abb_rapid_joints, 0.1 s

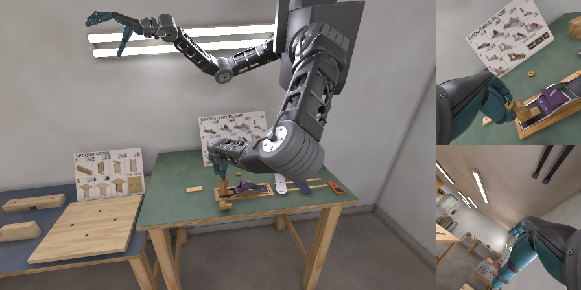R joints 67 -2 -43 78 1 -45 37, 720 126 699, 74 35 -57, 52 24 82, 96, tips 15 -12 123, 21 106 124, 4 106 125, -13 107 122. L joints 32 56 -78 112 63 -35 -27, 334 130 126, -3 1 -100, -24 97 2, 25, tips 15 -27 125, 21 -67 126, 4 -66 125, -12 -67 122. Torso joints 647. Base. Camera 254 862 680, 11 -87 -47, -99 -10 -5
T_ROB_R: MoveAbsJ [66.9,-2.3,-43.1,78.4,1.3,-45.0,37.3], vmax, fine, tool0;
T_ROB_R: g_MoveTo 96.0;
T_ROB_R: Set_thumb [15.0,-12.1,123.1];
T_ROB_R: Set_index [21.1,105.7,124.2];
T_ROB_R: Set_middle [4.0,106.4,125.3];
T_ROB_R: Set_ring [-12.5,106.7,121.6];
T_ROB_L: MoveAbsJ [32.0,56.4,-77.9,112.0,63.4,-35.2,-26.5], vmax, fine, tool0;
T_ROB_L: g_MoveTo 24.5;
T_ROB_L: Set_thumb [15.2,-27.0,124.7];
T_ROB_L: Set_index [21.5,-66.7,125.5];
T_ROB_L: Set_middle [3.8,-66.5,124.9];
T_ROB_L: Set_ring [-12.3,-66.7,121.8];
Set_torso [646.6];
Set_base [0.0,0.0,0.0];

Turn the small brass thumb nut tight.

T_ROB_R: MoveAbsJ [66.9,-2.2,-43.2,78.5,1.2,-45.0,37.4], vmax, fine, tool0;
T_ROB_R: Set_thumb [14.9,-12.0,123.1];
T_ROB_R: Set_index [21.1,105.6,124.2];
T_ROB_R: Set_middle [3.9,106.3,125.3];
T_ROB_R: Set_ring [-12.6,106.7,121.6];
T_ROB_L: MoveAbsJ [20.6,56.6,-69.5,117.0,36.3,-36.0,7.5], vmax, fine, tool0;
T_ROB_L: g_MoveTo 24.4;
T_ROB_L: Set_thumb [15.0,-27.0,124.7];
T_ROB_L: Set_index [21.4,-66.5,125.5];
T_ROB_L: Set_ring [-12.3,-66.6,121.8];
